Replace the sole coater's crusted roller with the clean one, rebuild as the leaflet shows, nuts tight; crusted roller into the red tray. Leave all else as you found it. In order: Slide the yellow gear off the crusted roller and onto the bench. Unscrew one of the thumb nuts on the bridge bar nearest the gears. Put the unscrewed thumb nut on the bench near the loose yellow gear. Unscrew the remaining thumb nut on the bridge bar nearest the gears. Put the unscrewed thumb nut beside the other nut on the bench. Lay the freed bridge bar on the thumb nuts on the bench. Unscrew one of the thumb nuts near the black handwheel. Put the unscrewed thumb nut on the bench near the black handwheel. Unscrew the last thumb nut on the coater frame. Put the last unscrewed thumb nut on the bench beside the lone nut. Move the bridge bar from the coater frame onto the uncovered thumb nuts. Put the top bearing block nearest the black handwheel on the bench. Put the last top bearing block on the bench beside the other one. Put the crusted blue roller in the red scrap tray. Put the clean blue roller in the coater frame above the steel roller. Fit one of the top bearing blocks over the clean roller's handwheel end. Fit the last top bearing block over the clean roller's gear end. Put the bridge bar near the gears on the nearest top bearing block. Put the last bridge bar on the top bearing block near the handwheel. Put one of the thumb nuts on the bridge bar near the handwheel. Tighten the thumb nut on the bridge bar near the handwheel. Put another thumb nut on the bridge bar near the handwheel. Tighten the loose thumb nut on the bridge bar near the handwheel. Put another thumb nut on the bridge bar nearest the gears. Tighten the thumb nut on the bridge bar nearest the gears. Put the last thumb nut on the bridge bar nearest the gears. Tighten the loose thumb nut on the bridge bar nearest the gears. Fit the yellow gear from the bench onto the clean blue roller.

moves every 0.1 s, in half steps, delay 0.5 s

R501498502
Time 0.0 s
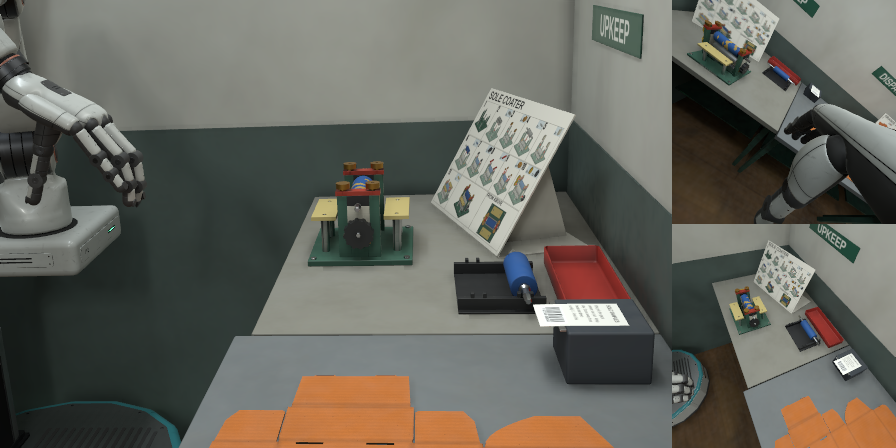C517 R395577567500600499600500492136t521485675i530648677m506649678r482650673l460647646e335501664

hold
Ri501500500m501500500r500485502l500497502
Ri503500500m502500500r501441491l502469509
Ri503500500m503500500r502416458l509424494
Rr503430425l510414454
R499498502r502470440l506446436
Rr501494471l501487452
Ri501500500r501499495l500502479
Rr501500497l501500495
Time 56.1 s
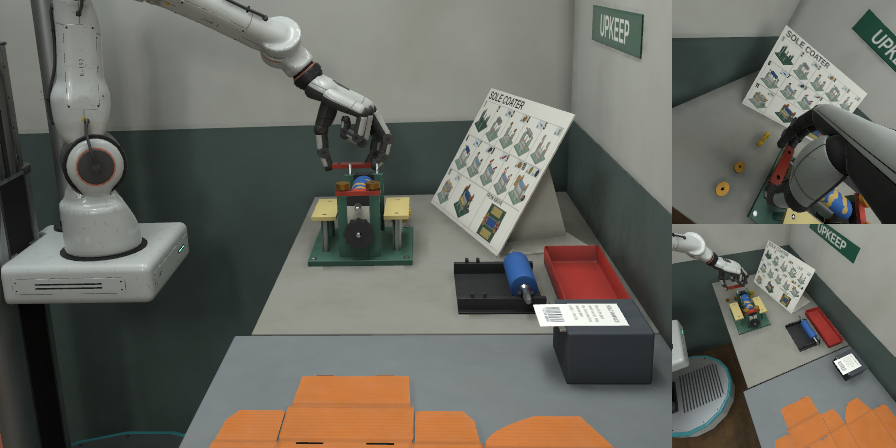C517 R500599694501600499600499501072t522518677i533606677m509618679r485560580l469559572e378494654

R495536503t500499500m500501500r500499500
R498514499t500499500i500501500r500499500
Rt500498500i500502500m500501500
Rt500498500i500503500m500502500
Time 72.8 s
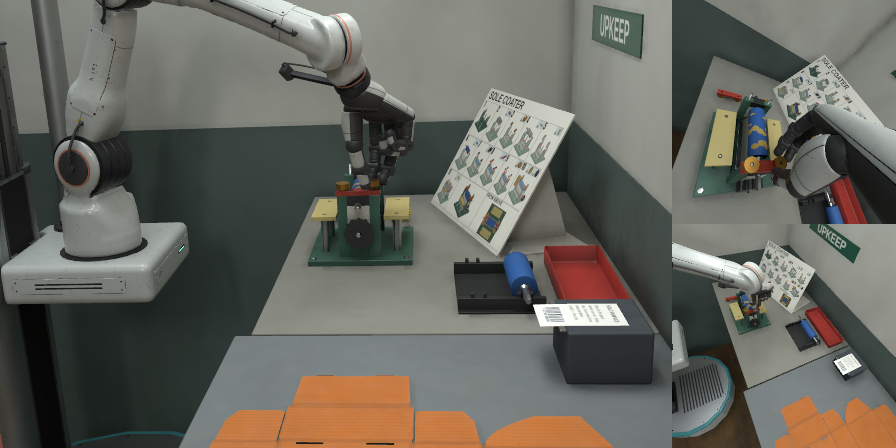C517 R509592633500600499559500581018t522547676i533586677m509588678r486557591l470556583e402499641

R498492499t500509497i500497499m500494498r500501496l500501497
R498482499
R497464495500502500500r499501497l500501497
R491446490500504500500
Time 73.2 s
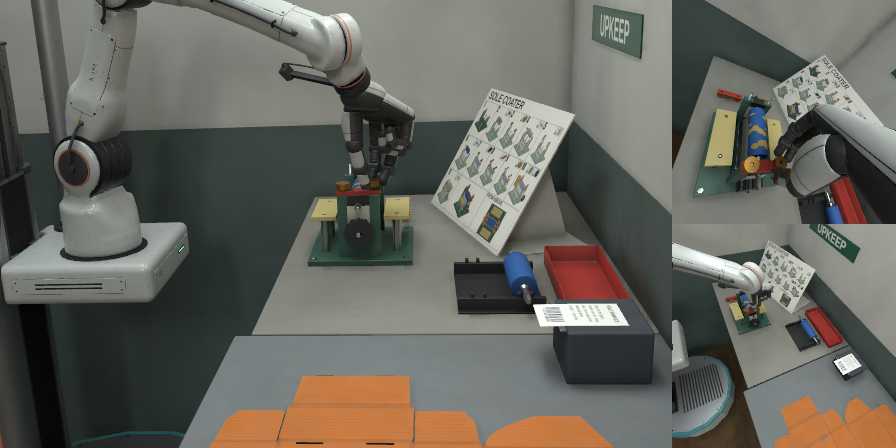C517 R509592633500600499559500581018t522548676i533586677m508587678r486557586l470557578e402499641

R479426477500508500500
R466412459500512500500t499508498m500493498r500502499l500501499
R453442442500514500500t499509497i499496499
R443502428500516500500t499511497m500492497r500502499
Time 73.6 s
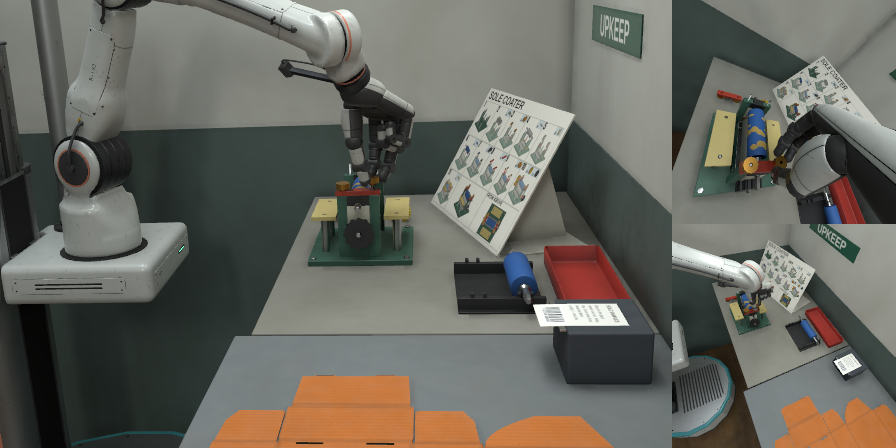C517 R509589633500600499559501581017t522548676i534586677m509587678r486558582l470558575e402499641

R448564429501516502500t500513497i499495499
R460598444501514502500m500491496
R471616460501514502500
R476624471499514502500
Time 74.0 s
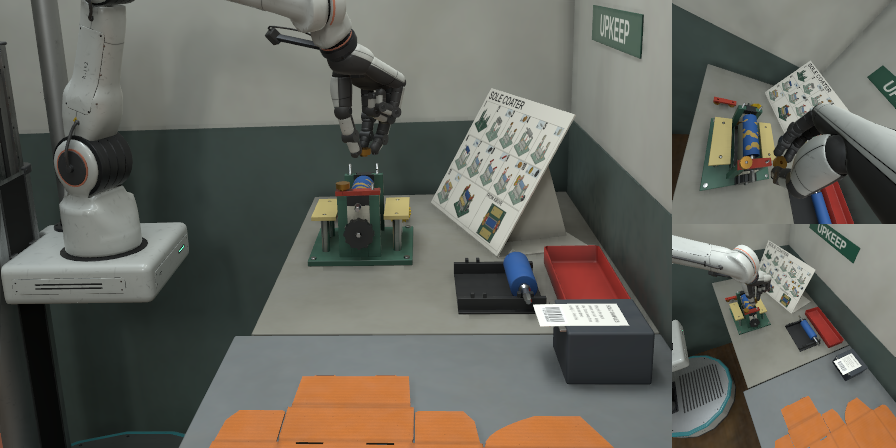C517 R504574626501600499565500576017t522548676i534585677m509587678r486560580l469559572e395497643

R482626480498514501500
R488624487498514499500
R492614492498514499500
R493594496498512499500t501512496i499496499m499492497
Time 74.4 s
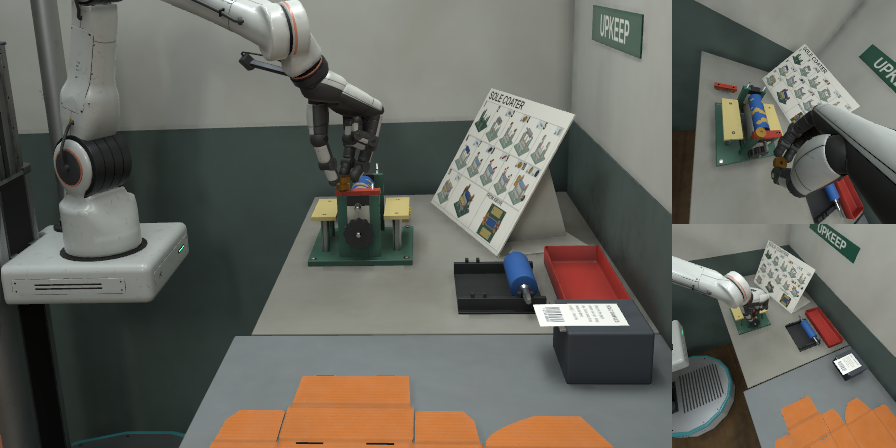C517 R495588613501600500573499568016t521548676i533585677m509587678r486561579l469560572e391496642

R496570499498508499500t500506498i500498499m500496498
R498540501t500499500i500500499m501500500
R498518501i500501500m500501500
Rt500499500i500502500m500502500
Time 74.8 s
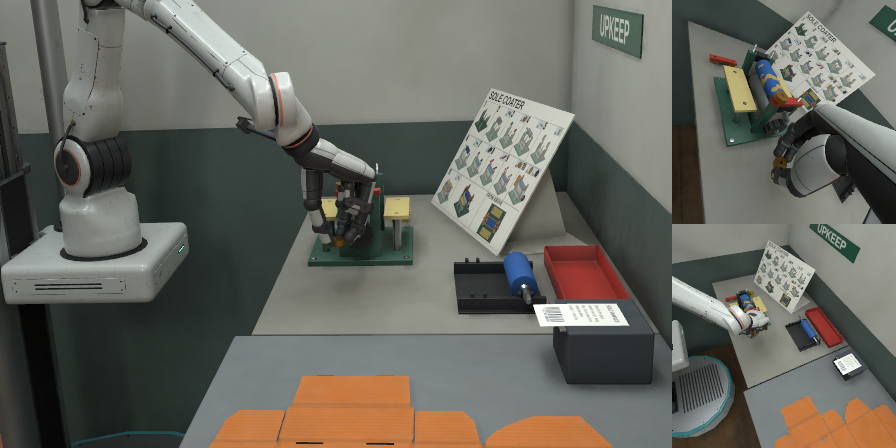C517 R492615609500600500580500560016t521548676i533585677m509587678r486561579l469560572e396498637

R498500501t500499500i500503501m500502500
Rt500497500i500504500m500503500
Rt500492500i500508501m500506500r500497504l500499502
Ri500506500r500497509l501497507
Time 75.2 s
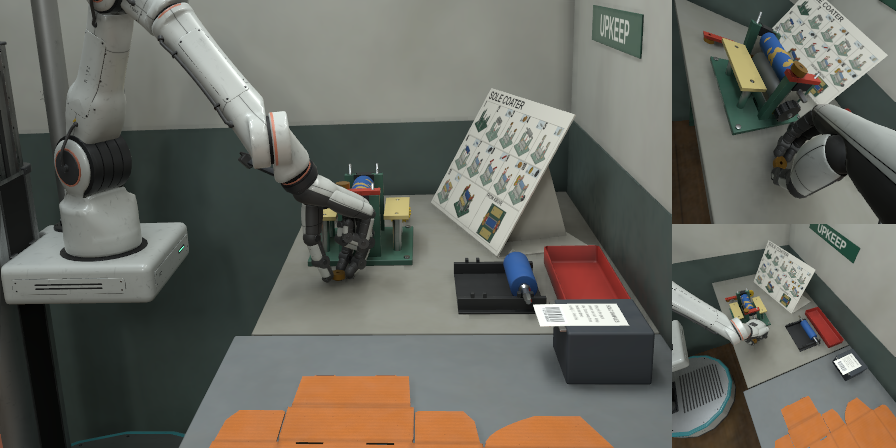C517 R491628608500600500583500556019t521546676i534585677m509588678r486561579l469560572e401500633

Rr500498506l501498505
R498494501i500501500r500499504l501498507
R498482501r500500503l501499506
R499470502500508500500t501501500i500501500m500499499r500499507l501499506
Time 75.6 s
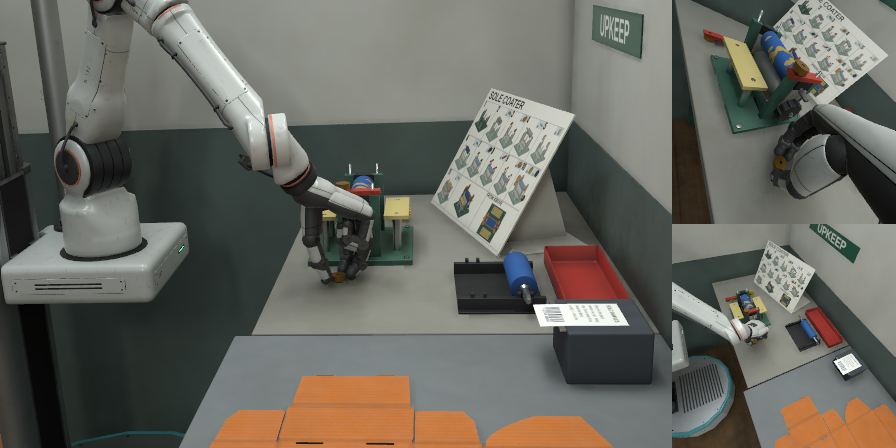C517 R491629608501600499583500556025t521544677i533589677m509591678r486561579l469560572e401500633

R500456508500530500500t501505499i500499500m500497499r500500505l501499503
R501450512498548499500t501500500i500501500m500499500r500500504
R502450514496550499500t500505499i500498499m500497499r500501500l500500499
R500454515498548499500t501509498i499495499m500495498r500500496l501500496
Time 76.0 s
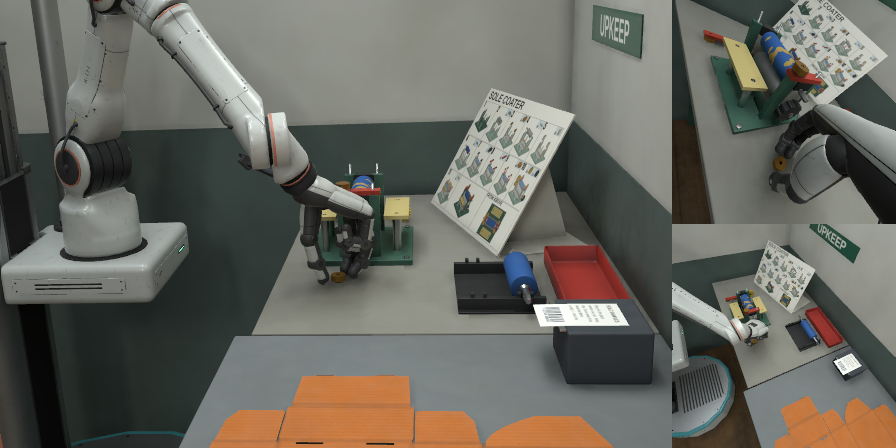C517 R491628608500600499583500556036t521538676i534594678m509595678r486557587l469556580e401500633

R500456515498544499500t501513497i499493499m499494498
R501462512498538499500t501510498r500500496l501501496
R501468510496532499500t499493502i501504501m500503502r500500504l500500503
R501474510496528499500t499488503i501505501m501505502r500500503l500500503
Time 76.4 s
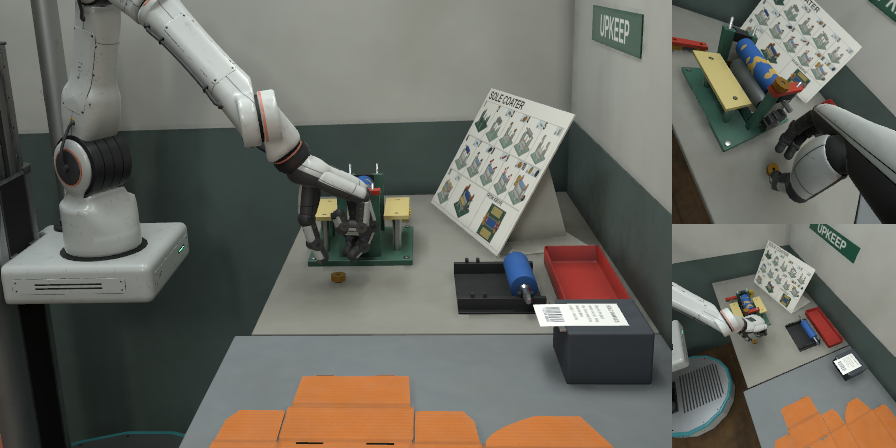C517 R492619610500600499594500534033t522540676i534595678m509594678r486557593l470555584e393497640

R501474510498526499500i501504501
R501476510500526500500r500500502l500500502
R501476510498526501500
R501476510498526501500
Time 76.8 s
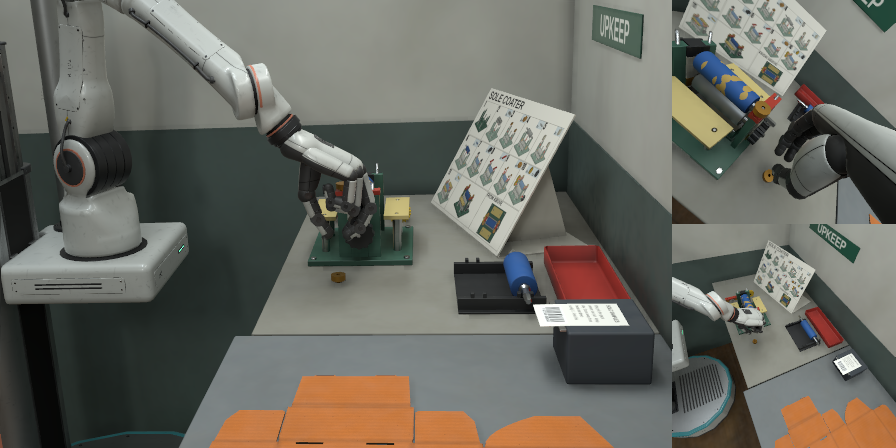C517 R492610612501600497600499502014t523552674i533588677m508588676r486557589l470556580e381494649

R501474510498526499500
R503476510498528499500
R503476512498528499500
R501476512499526498500
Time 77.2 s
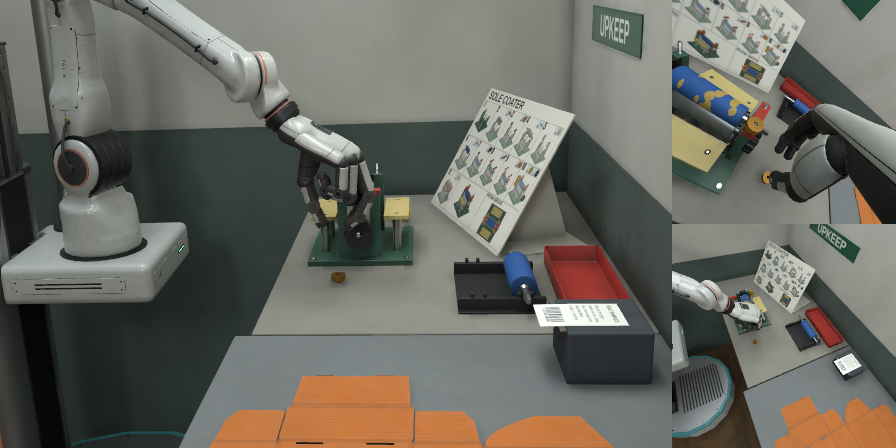C517 R492605614501600496598499482031t522540676i534593678m509593678r486557593l470555584e374494653

R501476512500526500500
R502474514498530501500
R504466522498542499500
R505456528497554497500
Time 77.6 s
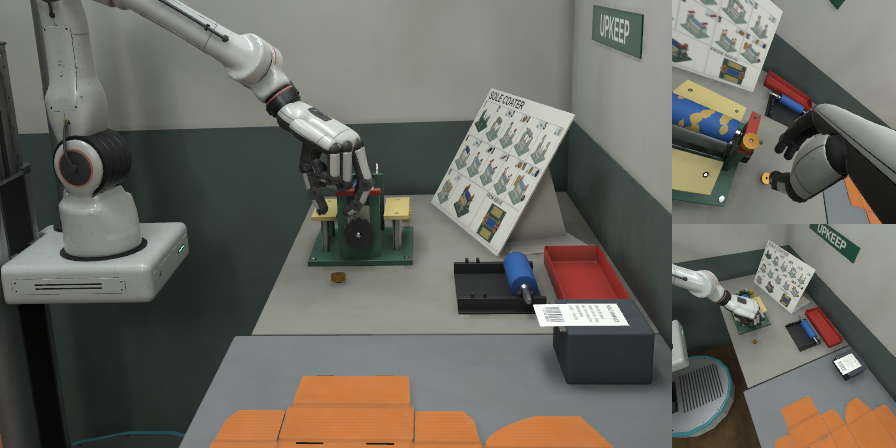C517 R493600617501600495593497462031t522540676i534593678m509593678r486557594l470555585e369494654

R507452533497560497500
R510454543497566497500
R509462549498568499500
R509488549498568499500
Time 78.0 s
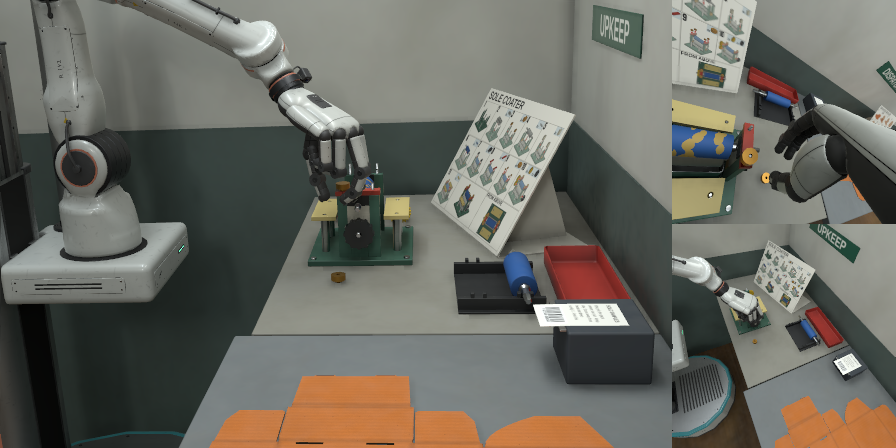C517 R493594620501600494581496442031t522540676i534593678m509593678r486557594l470555585e367494654

R508516545498564499500
R504532530500544500500
R501530510501522502500
R496518499
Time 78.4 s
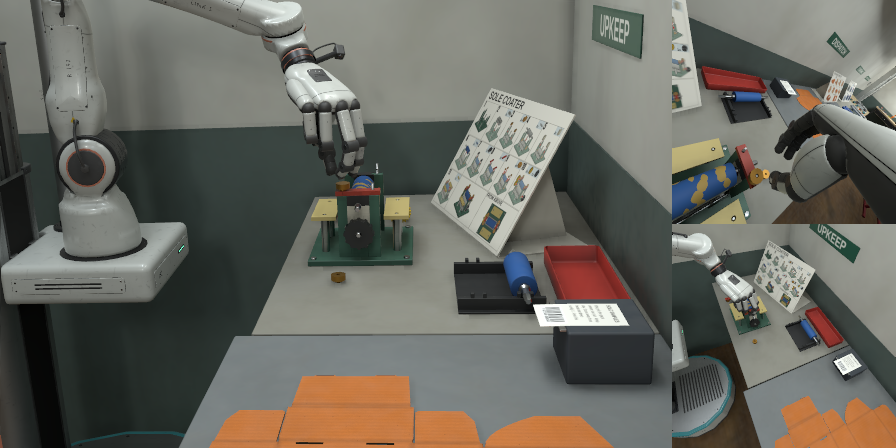C517 R495583628503600492546491411031t522540676i534593678m509593678r486557594l470555585e372494652

hold
hold
hold
R500510500502500501500
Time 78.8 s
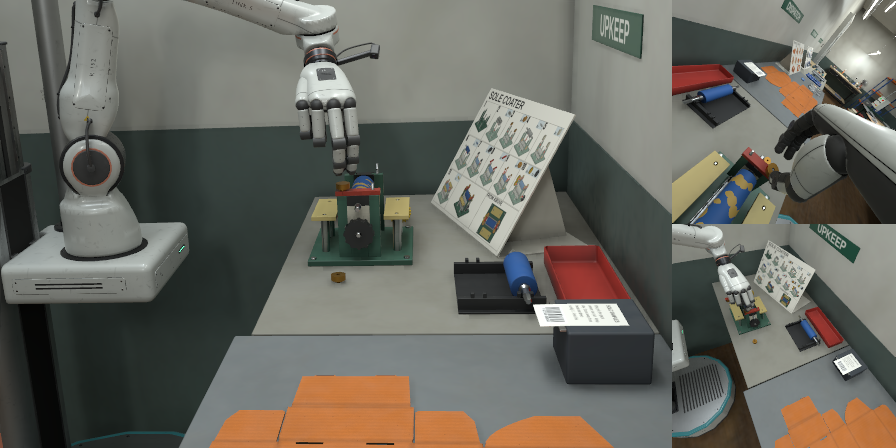C517 R496586635502599489508489401031t522540676i534593678m509593678r486557594l470555585e389495655

R500520500
R498524501
R498520499t500503500i500498500m500497500
R498512499t500509500i500492500m500492500
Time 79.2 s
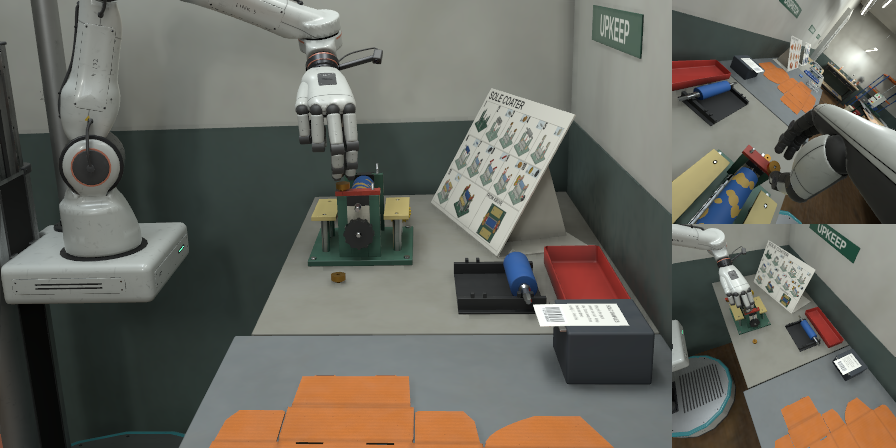C517 R496588635501599489507489401031t522540676i534593678m509593678r486557594l470555585e391496656

Rt500512500i500489500m500488500
Rt500503500i500499500m499499500r499500499
Rt501513496i499497498m499496497r499501497l500500497
Rt503526489i497490495m499489493r500500496l501500496
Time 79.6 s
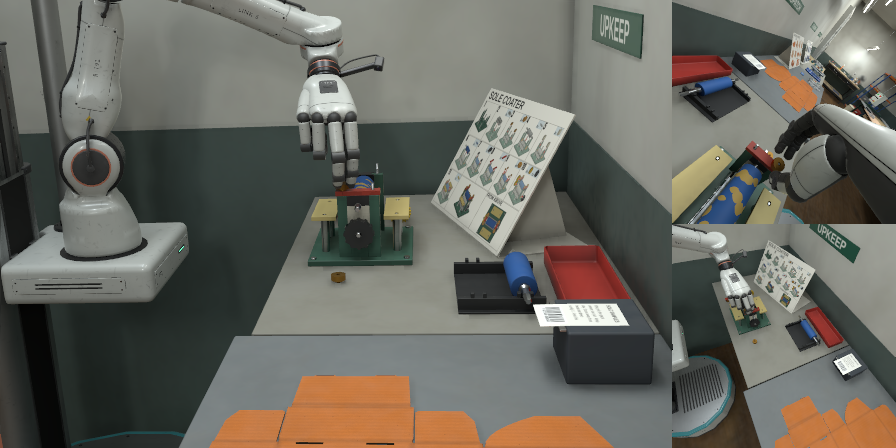C517 R496592636500600490507490401031t522540676i534593678m509593678r486557594l470555585e393496656

R498498499500494500500t504534485i497484494m499484492r500500496l501501496
R498496499502466499500t504532487r500500496l501501496
R497496497502436499500t503533488i498484495m499485494r500500496l501501496
R497494497501420498500t502531488m500485494r500501496
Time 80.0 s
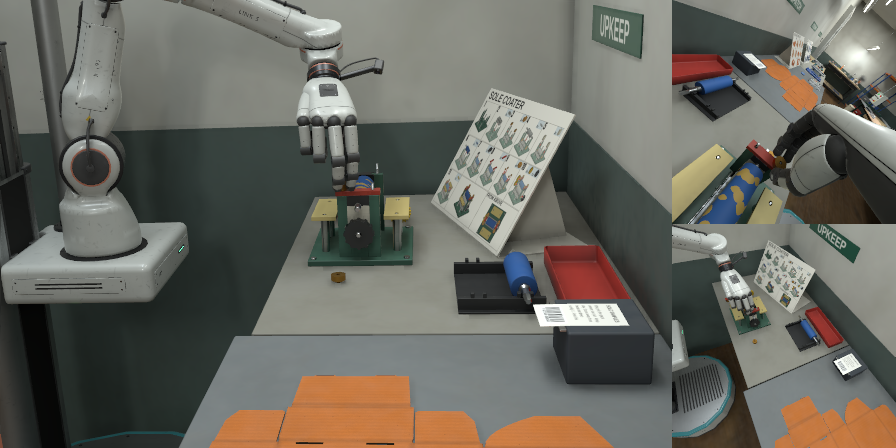C517 R496593636501600490507490401020t522545677i534587678m509587678r486557594l470555585e393496656

R497494497501420498500r500501496l500501497
R501494496501424498500t499532487r500501496l500501497
R501494496501426498500
R503494495501440496500r500501496l500501497
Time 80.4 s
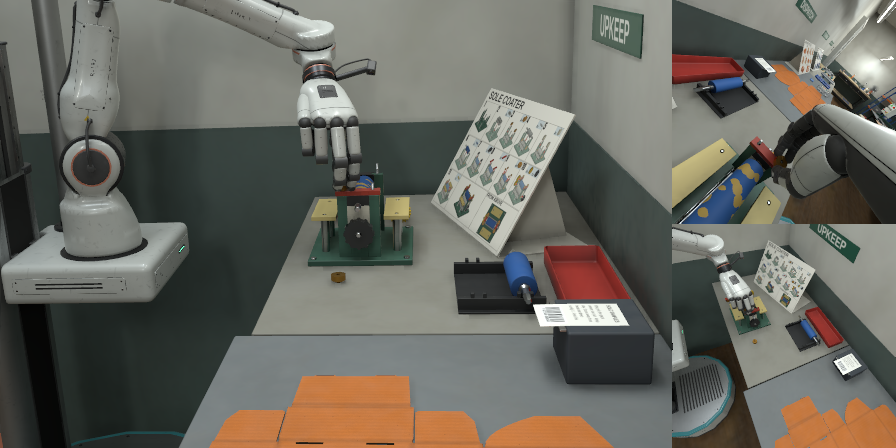C517 R496593636501600491524491403014t523549675i533586677m508585676r486557588l470557579e390495655

R503494497503458495500
R503494497503468495500
R503494497501470496500t499533487m500487494r499502499l500501499
R503494497501470498500
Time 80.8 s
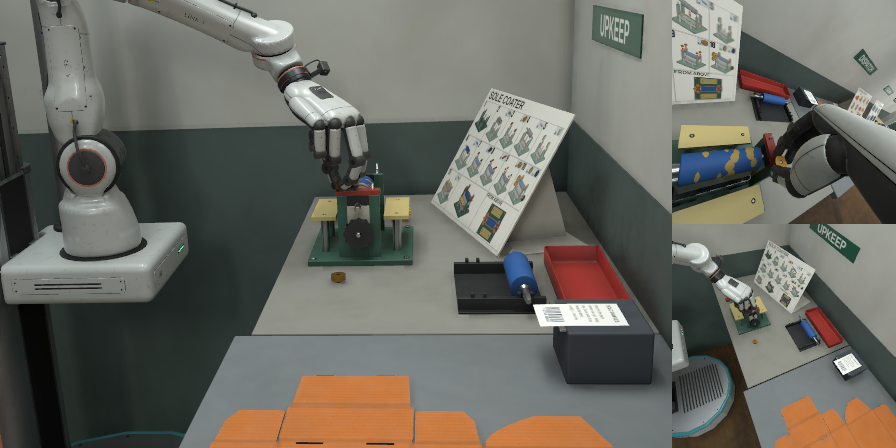C517 R495593636505600494574492433014t524549676i534584677m508584676r486558583l470558575e370494652

R504494499501470498500
R504494499501472498500t498533487r500502499
R504494501501472498500
R505494503501472498500
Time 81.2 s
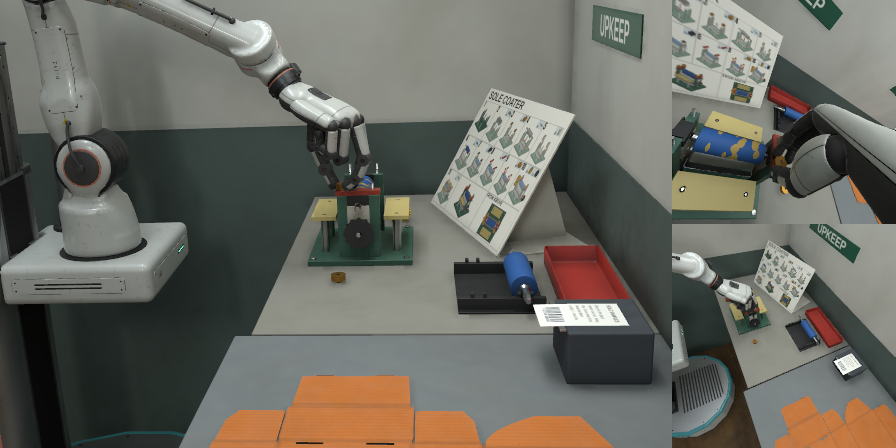C517 R495593635508600497591491460014t524549676i534584677m508583676r486559580l469559573e362495653

R505494503501472498500
R505494503502472499500
R505496503504470499500
R505496503503466497500
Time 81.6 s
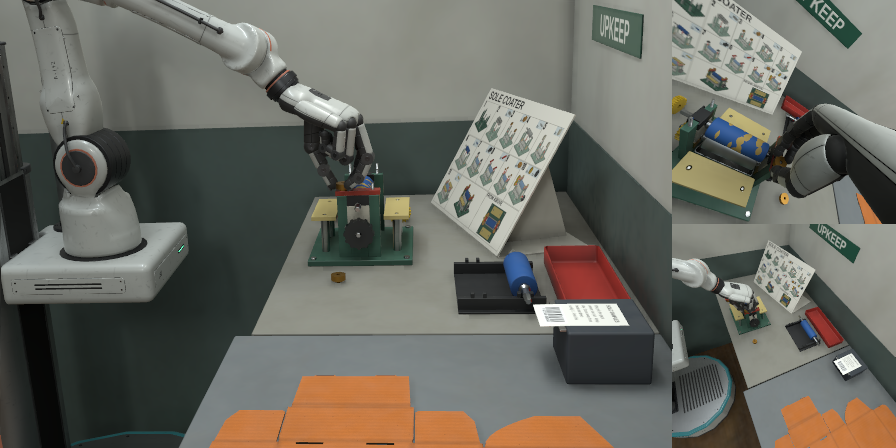C517 R495593635509600499598491481014t524549676i534584677m508583676r486561579l469560572e362495655

R503496503503464497500
R504496501504462499500
R504496501504456499500t499533486i497487495m500487494
R502496501504444499500
